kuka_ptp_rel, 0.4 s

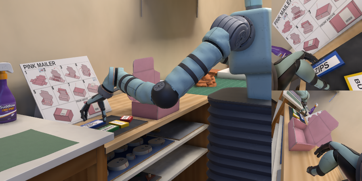R joints 11 51 -9 127 76 -73 19, 428 -228 884, 14 11 -98, 76 62 18, 40, tips 13 13 105, 18 66 105, 4 66 105. L joints 31 43 -20 91 47 -85 69, 567 337 805, 0 0 -100, -95 -30 0, 69, tips 12 2 105, 18 -80 105, 4 -80 105. Torso joints 240. Base. Camera -341 1462 1196, 52 -83 -19, -85 -53 0

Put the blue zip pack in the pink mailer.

R: PTP_REL {A1 0.04, A2 -0.01, A3 -0.02, A4 -0.08, A5 0.03, A6 0.01, A7 -0.05}
R: GRIP(40.4)
L: PTP_REL {A1 1.03, A2 0.99, A3 -0.96, A4 -1.69, A5 2.06, A6 4.37, A7 -6.75}
